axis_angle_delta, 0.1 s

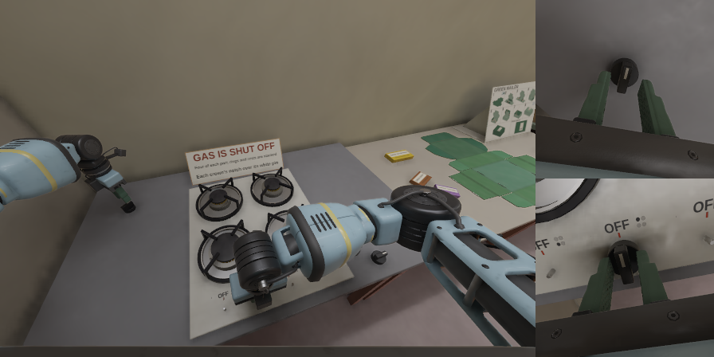R 298 20 36, 1 0 -100, 30 -95 0, 27. L 589 512 63, 1 -1 -100, -46 -89 0, 31. Base. Head 0 44. Camera 168 0 553, 73 0 -69, 0 -100 0

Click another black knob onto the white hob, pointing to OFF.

right position: 0.0 -0.1 1.8; rotation: -0.71 0.00 -0.71 0.7; gripper: 3.1
left position: 0.0 0.0 0.0
base: 0.0 0.0 0.0
